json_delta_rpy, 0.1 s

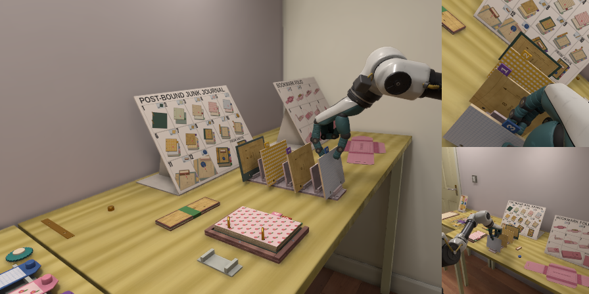R 425 -367 884, 0 0 -100, 94 -34 0, 15, tips 15 32 124, 23 62 126, 6 62 125, -10 40 66, -22 39 59. Base. Camera 437 377 1092, 33 -91 -25, -94 -32 -5

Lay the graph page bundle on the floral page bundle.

{"arm": {"grip": 0.09, "thumb": {"thumb_x": 0.0, "thumb_y": 4.1, "thumb_z": 0.0}, "index": {"index_x": 0.0, "index_y": -5.9, "index_z": 0.0}, "middle": {"middle_x": 0.0, "middle_y": -5.0, "middle_z": 0.0}}}
